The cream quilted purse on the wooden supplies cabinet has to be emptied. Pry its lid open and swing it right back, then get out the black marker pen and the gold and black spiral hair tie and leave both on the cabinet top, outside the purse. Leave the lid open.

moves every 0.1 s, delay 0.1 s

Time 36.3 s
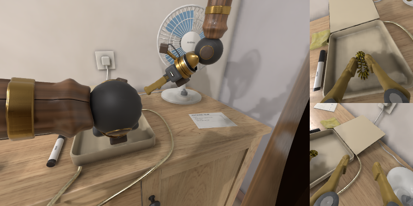C525 R500542367431562539549500587061e546433328 L475557329474567570594500534019e440498238

L501481499
hold
hold
hold
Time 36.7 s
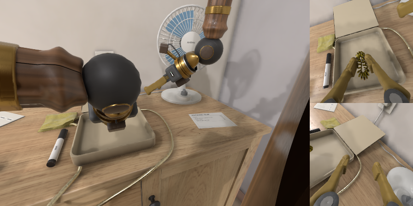C525 R500542367431562539549500587061e546433328 L475551329474567570594500534019e439495239

hold
L491499497
L480499496
L463499495499500499500
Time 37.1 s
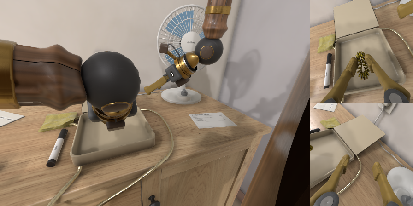C525 R501542367431562538549500587061e546433328 L473551329474567570594500535019e437495238

L450500494
L440500493498500499500
L435500492
L434499491498500500500
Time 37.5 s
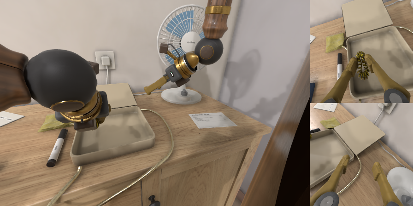C525 R500542367431562538549500587061e546433328 L456551327475568569594500534019e427493231

L434499491498500500500
L433499491498500500500
L434501491498500499500
L440509492
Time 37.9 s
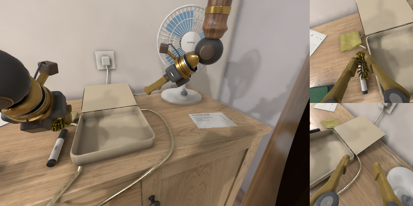C525 R500542367431562538549500587061e546433328 L435552325475570567594500534019e417490222

L449518493e490511485
L466529494499500500500e499521494
L482535495e506528501
L494534496
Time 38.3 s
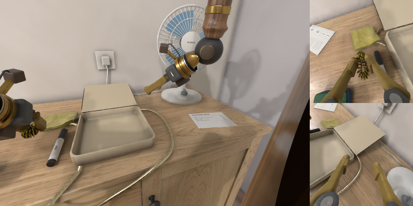C525 R500542367431562539549500587061e546433328 L421559324476571567594500534019e414493217

L500529497
L502519498
hold
hold
